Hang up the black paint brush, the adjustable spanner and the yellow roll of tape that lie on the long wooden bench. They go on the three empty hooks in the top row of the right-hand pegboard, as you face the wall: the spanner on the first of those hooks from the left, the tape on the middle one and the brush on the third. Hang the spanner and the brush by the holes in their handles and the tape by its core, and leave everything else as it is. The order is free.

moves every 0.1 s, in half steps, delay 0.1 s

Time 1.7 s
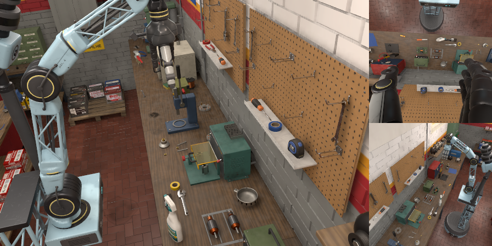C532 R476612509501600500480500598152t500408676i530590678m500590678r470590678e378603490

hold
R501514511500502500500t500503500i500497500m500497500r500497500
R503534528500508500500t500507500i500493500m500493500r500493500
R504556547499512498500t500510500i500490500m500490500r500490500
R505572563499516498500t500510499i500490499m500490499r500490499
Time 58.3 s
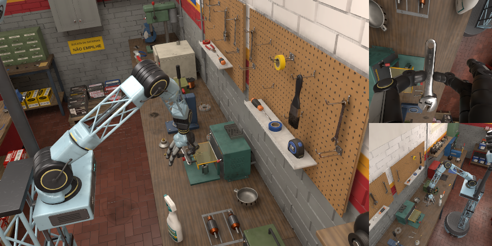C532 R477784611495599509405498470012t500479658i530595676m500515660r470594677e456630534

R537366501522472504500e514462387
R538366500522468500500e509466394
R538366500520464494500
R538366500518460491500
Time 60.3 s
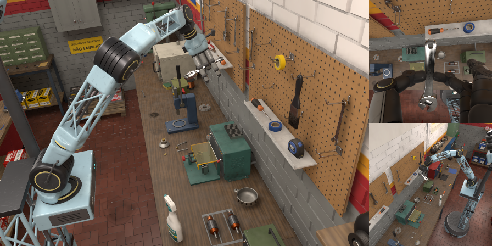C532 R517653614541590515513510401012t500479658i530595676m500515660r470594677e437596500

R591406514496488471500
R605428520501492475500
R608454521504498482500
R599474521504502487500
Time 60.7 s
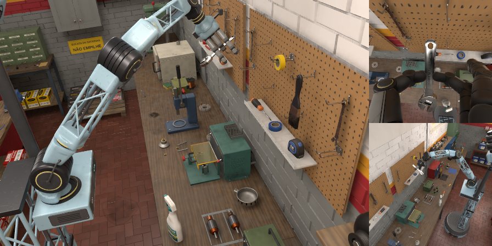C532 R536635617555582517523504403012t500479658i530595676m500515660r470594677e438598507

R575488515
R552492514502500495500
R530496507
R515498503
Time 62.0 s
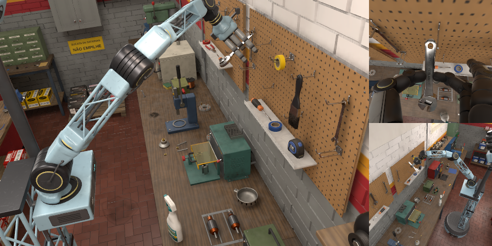C532 R555637613560578519524505403012t500479658i530595676m500515660r470594677e446606509

R504510491501498502500
R501504493
hold
hold
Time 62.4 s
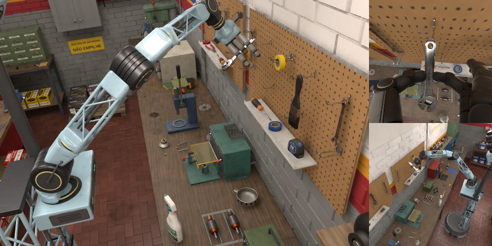C532 R556640610559578520525506403012t500479658i530595676m500515660r470594677e447606505

R498498501
hold
hold
hold
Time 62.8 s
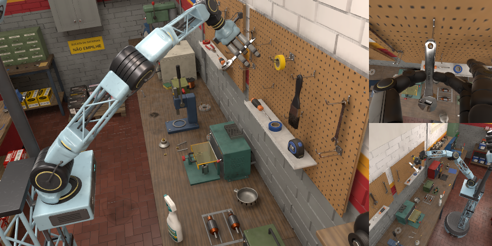C532 R556640610559578520525506403012t500479658i530595676m500515660r470594677e447606505

hold
R499496498
hold
hold
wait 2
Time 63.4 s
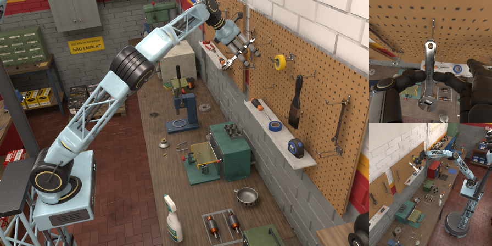C532 R556640610559578520525506403012t500479658i530595676m500515660r470594677e447606505

R500504500499500503500
R503508501
R504512500499500503500
R504510500
R504512500
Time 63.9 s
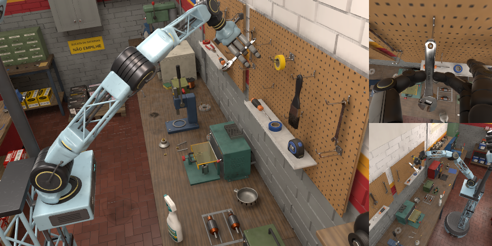C532 R557642610558579520525506403012t500479658i530595676m500515660r470594677e448607506

R504512500
R509518500499502494500
R513522503499502485500
R513524504501504475500
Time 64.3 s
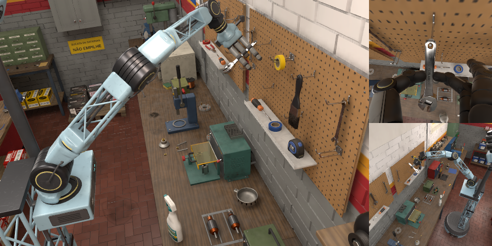C532 R559645610559578519524505403012t500479658i530595676m500515660r470594677e449608506

R515520503501506468500
R515520503503506462500t500519487m500473482e464464500
R516520505505504461500
R518518504507502461500
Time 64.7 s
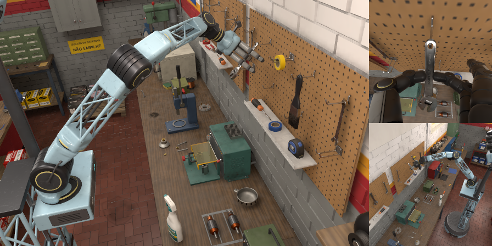C532 R563649611575564517522501402012t500479658i530595676m500515660r470594677e444603505

R520514503507502461500
R524514503507500461500
R525512505509498461500e487496527
R528512506509498461500e488500538
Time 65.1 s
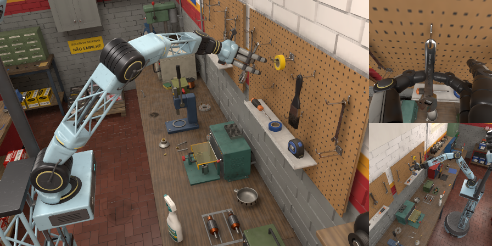C532 R568652612590541518520500402012t500479658i530595676m500515660r470594677e440599508

R528510506509496461500e494506541
R529506508509496464500e513520529
R530506505509496469500e529532517
R529504503506498477500
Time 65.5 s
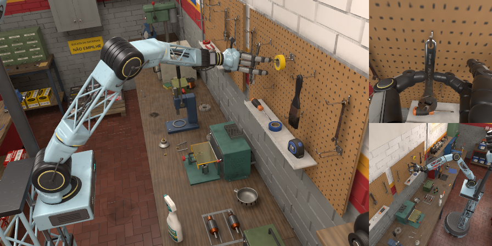C532 R574654614596515523523500403012t500479658i530595676m500515660r470594677e439601514

R521504501503498485500
R508500503
hold
hold
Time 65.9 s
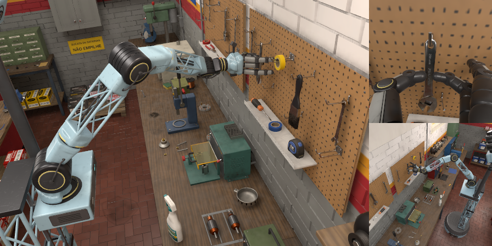C532 R578654614597504524524500403012t500479658i530595676m500515660r470594677e444606516

R499500498501500497500
hold
R499500498500500500500
Rt500510494m500485492
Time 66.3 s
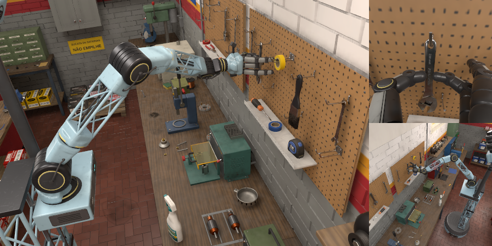C532 R578654615597502524524500403012t500479658i530595676m500515660r470594677e444606516

Rt500500501m500499500
Rt500499500m500500501
Rm500501500
Rt500499499
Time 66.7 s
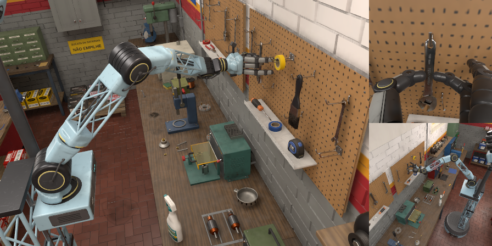C532 R578654614597503524524500403013t500478659i530595676m500515660r470594677e444606516

Rt500499499m500502499
Rt500495500i500502499m500506500r500502499
Rt500493500i500515492m500510500r500516491
Rt500493500i500520489m500510500r500519489
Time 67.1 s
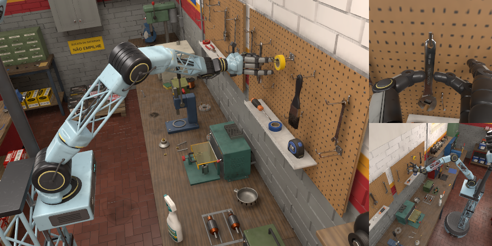C532 R578654614597503524524500403018t500476658i530595676m500517660r470595677e444606516

Rt500496500i500519488m500507500r500519488
Ri500515489r500515490
Ri500510492r500511492
Ri500506495r500507494
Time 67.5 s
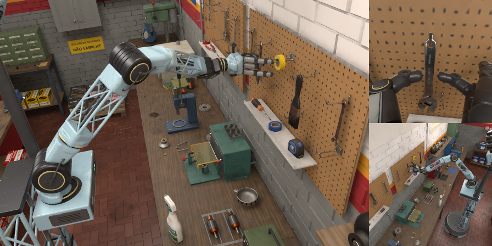C532 R578654614597503524524500403033t500470658i530618663m500527660r470617663e444606516

Ri500503497
R492500497r500502498
R475500495r500504496
R452498489i500501499
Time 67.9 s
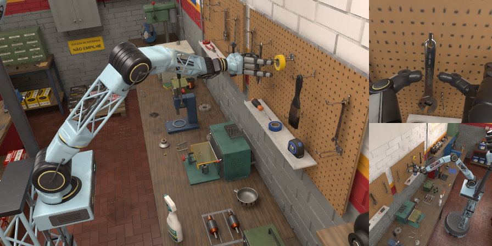C532 R577654614597503524524500403034t500470658i530624658m500528660r470621660e444606515

R427498486
R409496481r500505496
R398500481
R392500479r500502498
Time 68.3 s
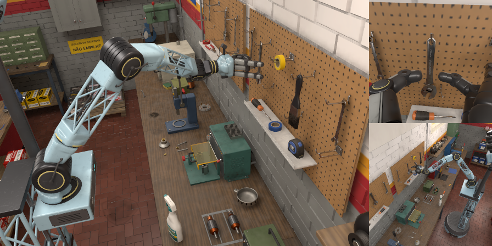C532 R565654612597503525525500403034t500470658i530624657m500528660r470622659e437598512

R390500478
R393498476
R401500479
R419500483
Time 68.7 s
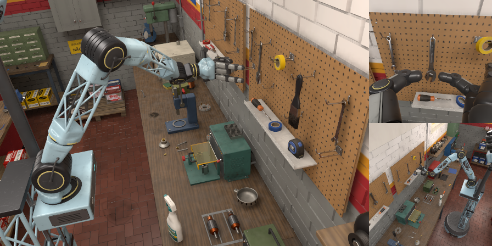C532 R543654607597502525525500403034t500470658i530624657m500528660r470625657e424588509

R440500488
R462500492
R482500496
hold
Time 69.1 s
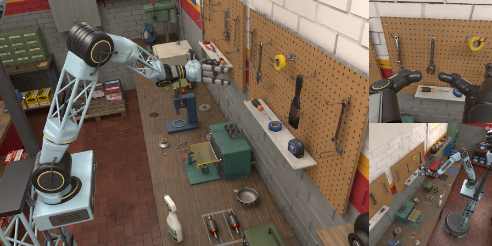C532 R529654605597503524524500403034t500470658i530624657m500528660r470625657e416583507

hold
hold
hold
hold
